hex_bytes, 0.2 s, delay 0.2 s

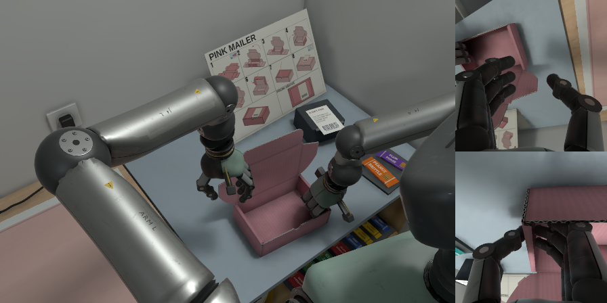R 255 1013 727, -7 96 28, -87 8 -49, 4, tips 0 -11 142, 23 11 144, 0 11 144, -23 10 144. L 3 832 629, 10 99 2, -98 11 -15, 44, tips 0 32 145, 23 -30 147, 0 -30 147, -23 -30 147. Base. Camera 1059, 0 74 67, 100 0 0

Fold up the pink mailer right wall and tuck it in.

80280280C800800800FF08008008008008008008008008008008008007AB7E97F57D67BF925A6F800800800800800800800800800800800800800800800
